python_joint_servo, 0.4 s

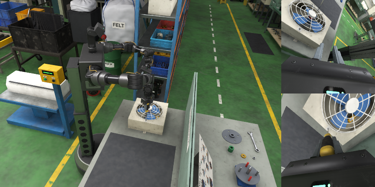R joints 114 41 -127 115 -64 8 -147, 477 -314 258, 0 0 -100, 81 59 0, 29. L joints 76 34 -78 86 -67 40 -119, 493 101 280, -39 -75 -54, -89 15 43, 30. Torso joints 911. Base. Camera 227 -1582 1363, 12 79 -60, 99 -12 4
right.servo_j([1.991, 0.719, -2.219, 2.007, -1.116, 0.139, -2.559])
right.gripper.move(0.029)
left.servo_j([1.318, 0.600, -1.368, 1.495, -1.171, 0.702, -2.083])
left.gripper.move(0.030)
torso.move(0.911)
base.move(0.000, 0.000, 0.000)

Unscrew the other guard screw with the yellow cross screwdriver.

right.servo_j([1.968, 0.736, -2.162, 2.004, -1.164, 0.138, -1.737])
right.gripper.move(0.000)
left.servo_j([1.319, 0.599, -1.369, 1.491, -1.172, 0.703, -2.085])
